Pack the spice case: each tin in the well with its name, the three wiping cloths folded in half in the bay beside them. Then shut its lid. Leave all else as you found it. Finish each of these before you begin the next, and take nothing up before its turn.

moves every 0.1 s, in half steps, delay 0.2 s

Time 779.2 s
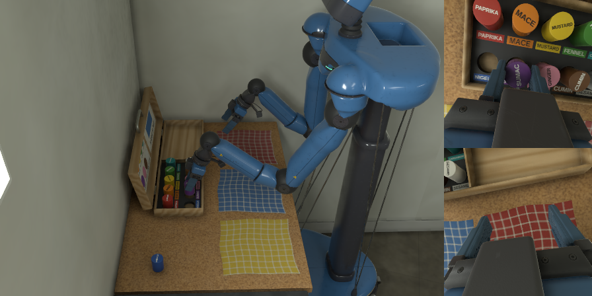C537 R504799694443582498496500600094e601798688 L469815610463593499497500600039e562790591

L500498500
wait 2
L500502500
L500506500
L500508498
L502510498
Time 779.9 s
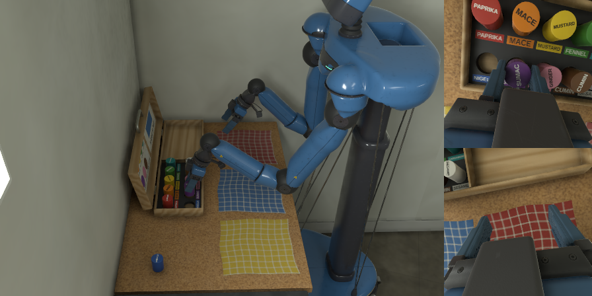C537 R504799694443582498496500600094e601798688 L468816610462593499497500600039e562791591

L502512500
L500512500
L500510500
L502508500
hold
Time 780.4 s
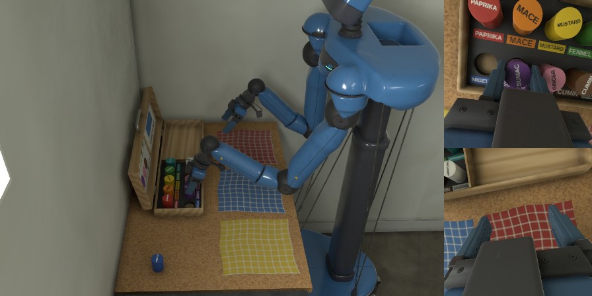C537 R504799694443582498496500600094e601798688 L468819610462593499497500600039e563791591

L500500500
hold
hold
L500498500500500500510
L500498500500500500508
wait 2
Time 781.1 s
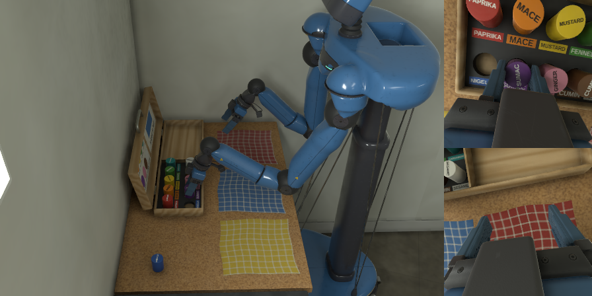C537 R504799694443582498496500600094e601798688 L468820610462593499497500600046e563791591

hold
hold
hold
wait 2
L500490500
L500480500
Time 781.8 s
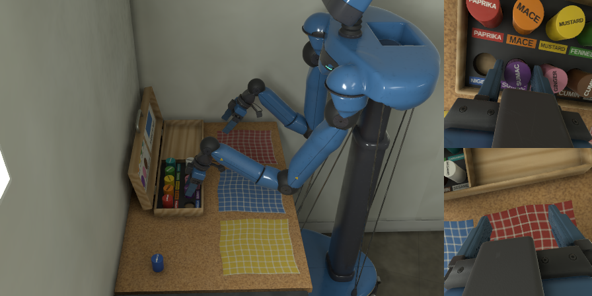C537 R504799694443582498496500600094e601798688 L468820610462593499497500600047e563791591

L500468500
L500460494
L495466474
L488478452
L482488431
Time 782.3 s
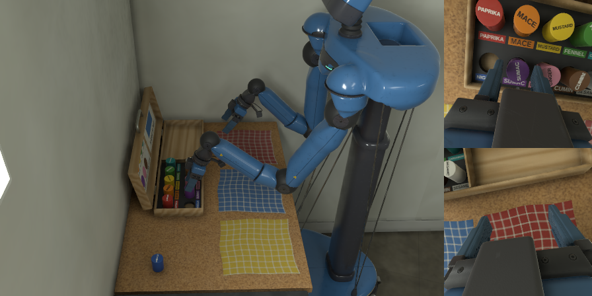C537 R504799694443582498496500600094e601798688 L468811606462593499497500600047e561790590

L479496419500500500505
L479500413
L479498413500500500507
L477498413
L477500415
